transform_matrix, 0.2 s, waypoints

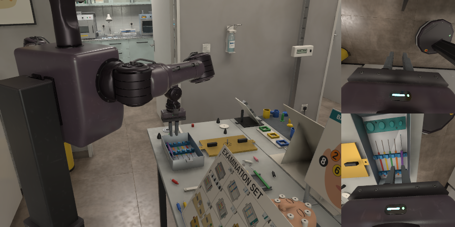R 533 -33 116, 1 1 -100, -73 68 0, 16. L 457 347 164, 0 1 -100, -70 -71 0, 24. Base. Camera -456 -710 709, 76 53 -38, 56 -83 -3
right matrix: -0.681 -0.732 0.009 0.533 -0.732 0.681 0.007 -0.033 -0.011 -0.002 -1.000 0.116; gripper: 0.016
left matrix: 0.711 -0.704 0.001 0.457 -0.704 -0.710 0.005 0.347 -0.003 -0.004 -1.000 0.164; gripper: 0.024
base: 0.000 0.000 0.000

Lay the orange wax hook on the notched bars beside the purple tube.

right matrix: -0.681 -0.733 0.003 0.522 -0.733 0.681 0.008 -0.088 -0.008 0.003 -1.000 0.116
left matrix: 0.711 -0.704 0.001 0.458 -0.704 -0.711 0.006 0.346 -0.004 -0.005 -1.000 0.164
